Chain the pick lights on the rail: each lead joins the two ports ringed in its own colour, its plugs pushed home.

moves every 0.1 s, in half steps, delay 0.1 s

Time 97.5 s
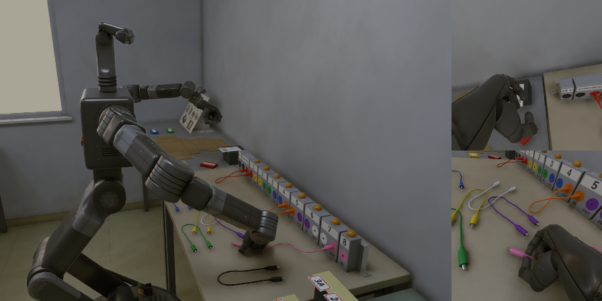C518 R515664499457588519541500591000t518538604i519556605m507544569r490540561l479540555e466581449 L484604689520595475422500437013t517473607i518433608m506457574r490459566l478461559e378566700

Rt500504499i501496499m500500497r500500497l500500498
Rt500505499i501495499m500500497l500500498
R500498500m500500497r500501498l500501498
R504488498t500506498m500501498
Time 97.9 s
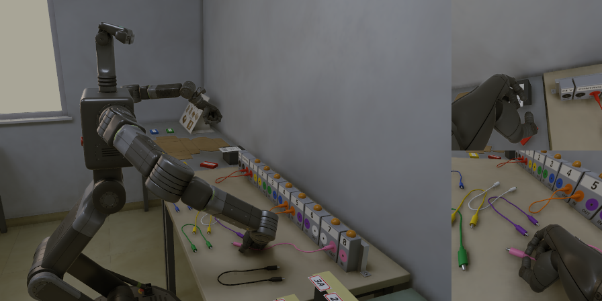C518 R515664499457588519541500591000t519538605i519556606m507544565r490540558l479540552e466581449 L484604689520595475422500437013t517473607i518433608m506457574r490459566l478461559e378566700

R510474492500502500500i501494498l500501499
R519460484500518500500t500504499i500496499m500501499r499501499
R529456475498538499500t500502499i500498499
R538458467498556499500i500497499m500500501
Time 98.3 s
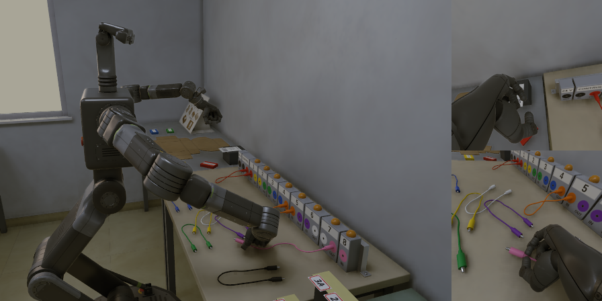C518 R517659497459588522548500588000t518538606i519555607m507545563r490542557l478542551e465580448 L485604689520595475422500437013t517473607i518433608m506457574r490459566l478461559e378566700

R544462461498566499500t500503499r500501501l500500501
R548466459497572501500m500500502
R551472458497574501500
R552478459497574501500
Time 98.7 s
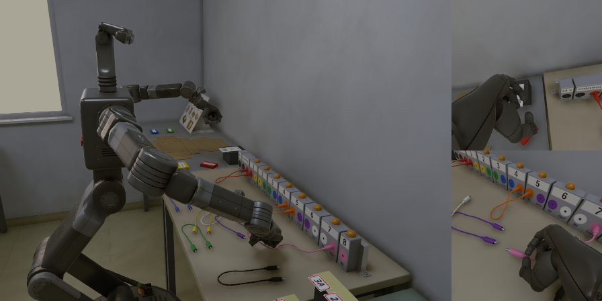C518 R527652490472589536581502559000t518538606i519555608m507545564r490542557l478542552e457574442 L484604689520595475422500437013t517473607i518433608m506457574r490459566l478461559e378566700

R551482458497572501500
R546486462497568501500t500504498
R544490466497564501500t500503499
R541492471497558501500
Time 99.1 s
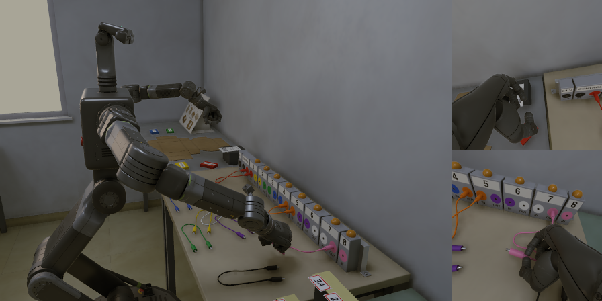C518 R537649482490590543599503516000t518538606i519555608m507545565r490543558l478542552e452570439 L484604689520595475422500437013t517473607i518433608m506457574r490459566l478461559e378566700

R537492473499554502500
R536494475499550502500
R536496475499550502500
R539498474499552502500
